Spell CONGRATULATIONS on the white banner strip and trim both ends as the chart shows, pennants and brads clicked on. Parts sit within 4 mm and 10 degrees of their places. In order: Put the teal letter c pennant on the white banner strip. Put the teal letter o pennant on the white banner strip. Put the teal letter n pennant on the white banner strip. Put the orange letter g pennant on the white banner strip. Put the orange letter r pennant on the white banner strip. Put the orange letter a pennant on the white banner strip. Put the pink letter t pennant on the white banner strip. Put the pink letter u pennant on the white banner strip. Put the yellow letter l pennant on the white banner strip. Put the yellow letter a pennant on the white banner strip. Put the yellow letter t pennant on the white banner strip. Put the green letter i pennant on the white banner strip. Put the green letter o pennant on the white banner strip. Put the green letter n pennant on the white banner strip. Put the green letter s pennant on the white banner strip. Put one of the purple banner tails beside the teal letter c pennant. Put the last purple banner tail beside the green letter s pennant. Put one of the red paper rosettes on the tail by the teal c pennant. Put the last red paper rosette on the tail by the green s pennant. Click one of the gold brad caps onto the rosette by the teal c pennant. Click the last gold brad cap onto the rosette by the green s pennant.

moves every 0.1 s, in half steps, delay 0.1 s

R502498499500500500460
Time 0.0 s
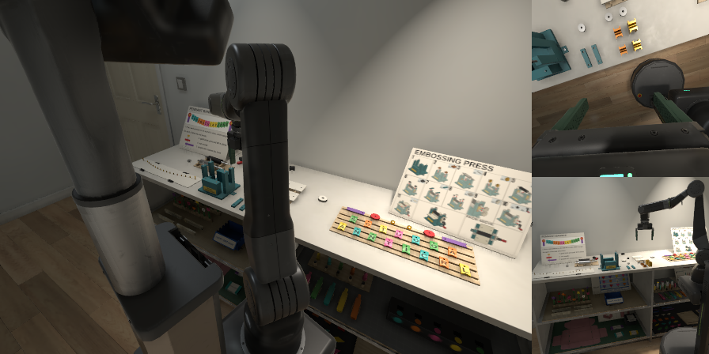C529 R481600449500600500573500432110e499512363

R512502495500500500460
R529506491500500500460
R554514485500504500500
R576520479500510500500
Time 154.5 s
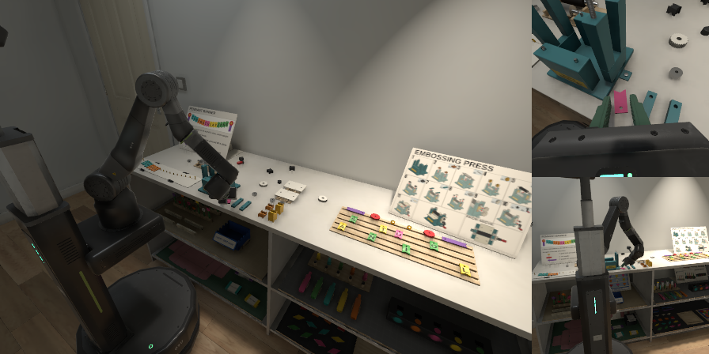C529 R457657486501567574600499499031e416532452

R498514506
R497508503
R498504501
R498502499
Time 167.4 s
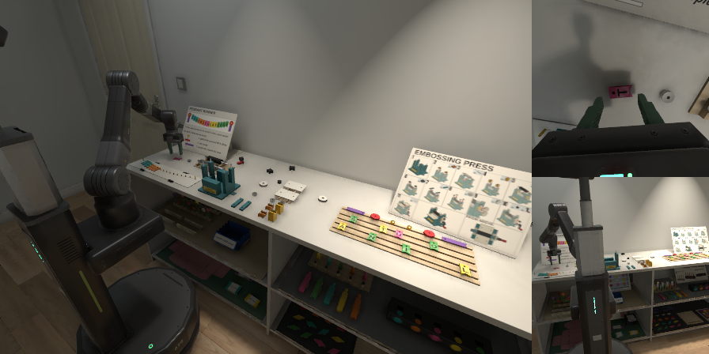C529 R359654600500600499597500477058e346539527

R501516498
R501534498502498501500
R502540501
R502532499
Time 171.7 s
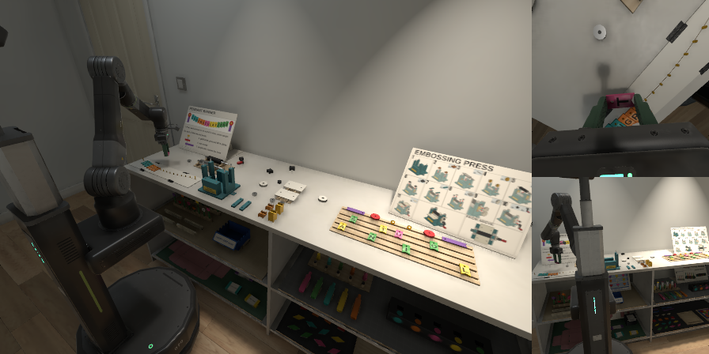C529 R354644576500600500520500402045e345524507

R497506479500536500500
R496508476500534500500
R496508476500534500500
R497506474500534500500
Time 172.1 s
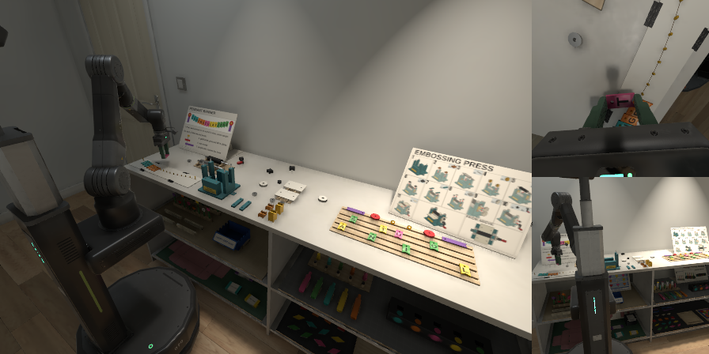C529 R354646572500600500493500400045e344523506

R497506474502534501500
R495510472500534500500
R494512469500534500500
R491514462500532500500
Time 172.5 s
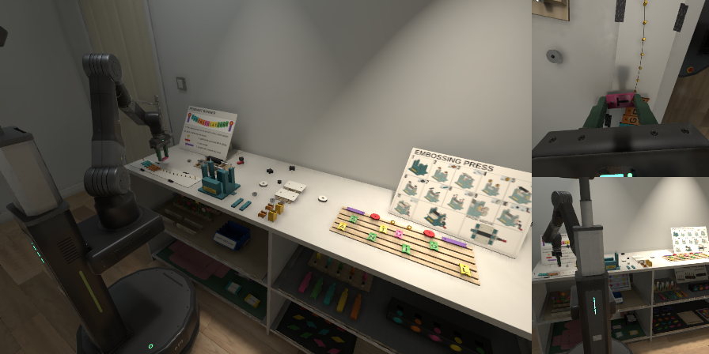C529 R353648567500600500467500406045e344522503

R492516454500526500500
R492516454500514500500
R494514461
R496508476
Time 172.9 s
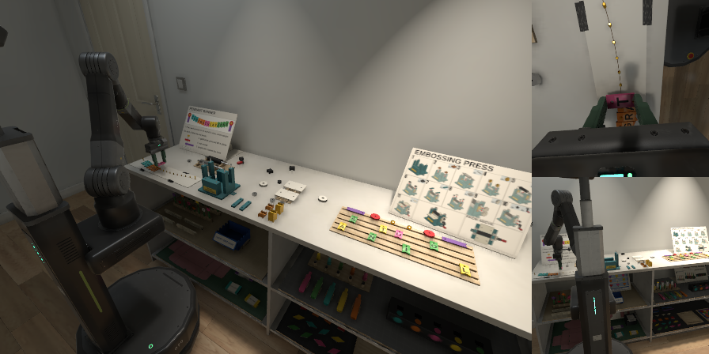C529 R351652558500600500450500413045e342521501

hold
R501500498
hold
hold
hold
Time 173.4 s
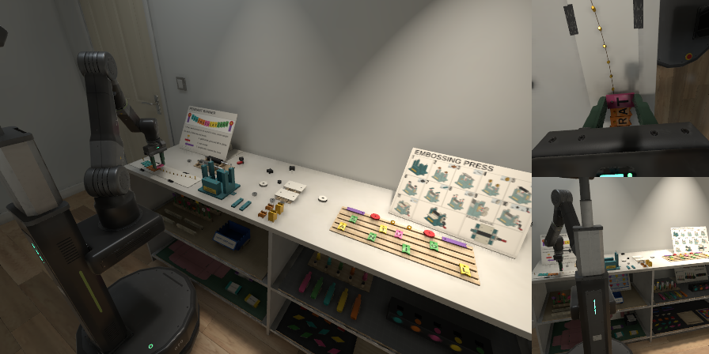C529 R350653555500600500450500413045e342521500

R493504504500502500500
R483512508
R483520508502502501500
R490522506
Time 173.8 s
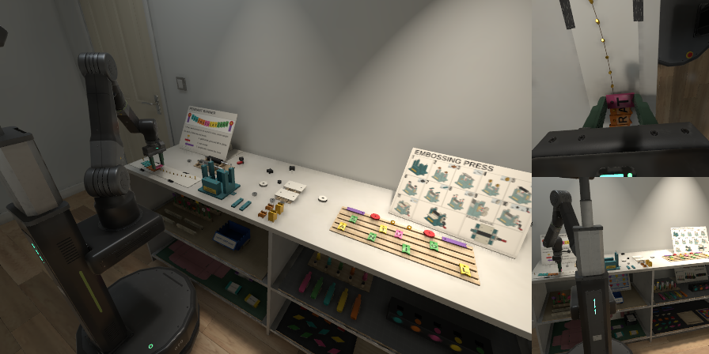C529 R348655556500600500449500414045e341521502

R496520501
R498518499499500502500
R501518498
R501522498
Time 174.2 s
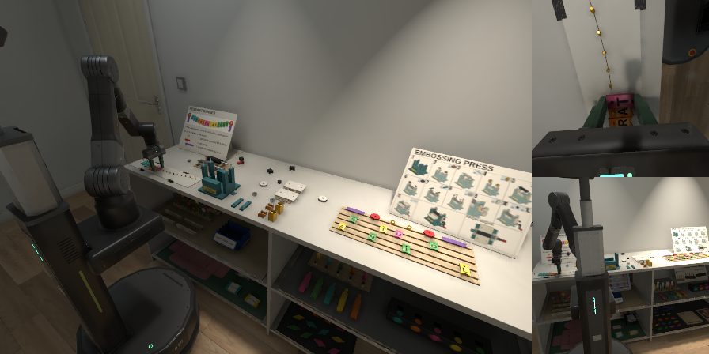C529 R347660557499600500449500414045e340524506

R501524498
R501522498
R501512498
R501502498
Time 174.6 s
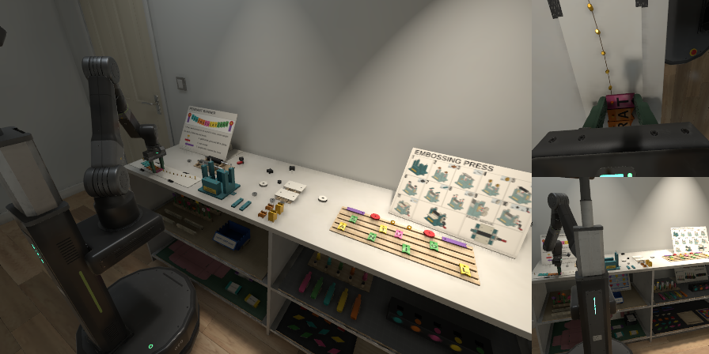C529 R347662557500600500449500414045e339525508

R501496498
hold
R501494498
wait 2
R501498498
R501500498500500500512
hold
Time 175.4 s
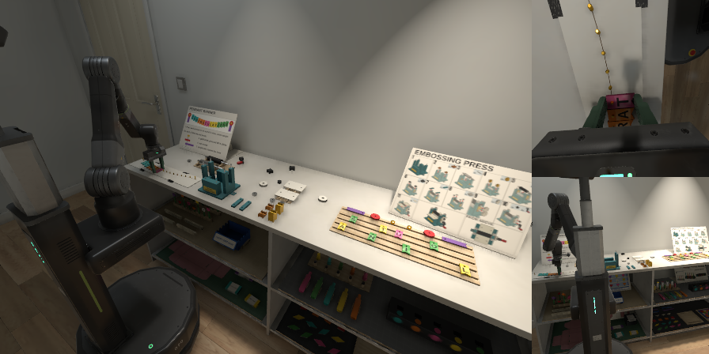C529 R347662557500600500449500414045e340525508

hold
R501500498502500501500
R501496498
R502480499
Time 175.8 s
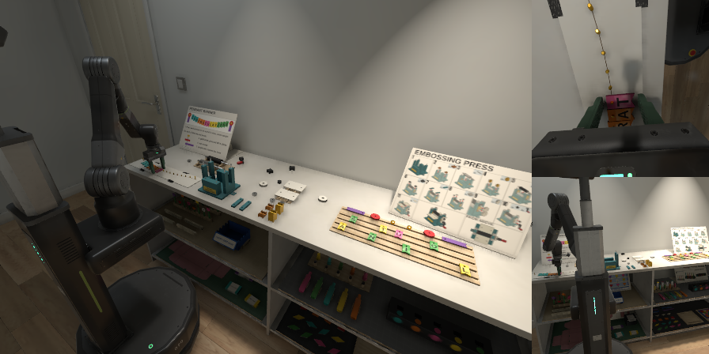C529 R347662557500600500449500414057e339525508

R505464497
R514458493
R528458489
R551460481
